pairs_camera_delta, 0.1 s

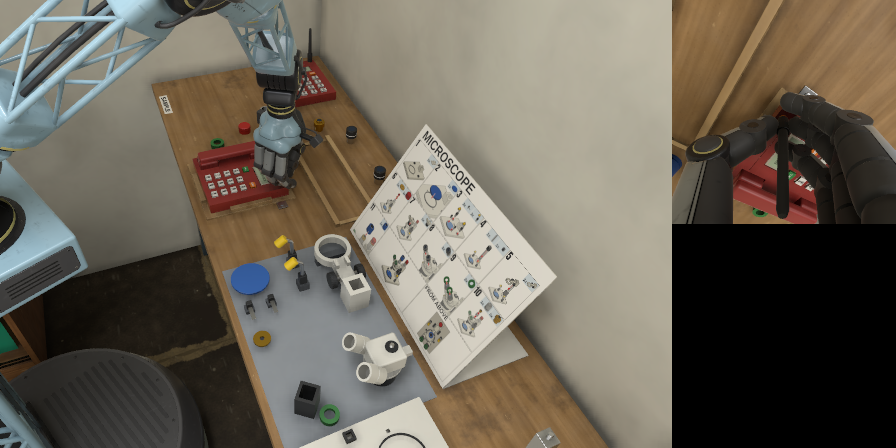R -124 -117 1301, -4 69 72, -57 58 -59, 9, tips 0 -18 174, 30 5 175, 0 14 178, -30 0 175. Base. Camera 933, 5 -69 -72

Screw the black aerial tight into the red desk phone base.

position x=-1 y=+0 z=-1 rotation rx=-0.5 ry=+7.0 rz=+7.4 grip=-9 thumb thumb_x=+0 thumb_y=+14 thumb_z=-6 index index_x=+0 index_y=-3 index_z=-1 middle middle_x=+0 middle_y=-12 middle_z=-4 ring ring_x=+0 ring_y=-4 ring_z=-1 | base forward=+0 left=+0 turn_left=+0.0
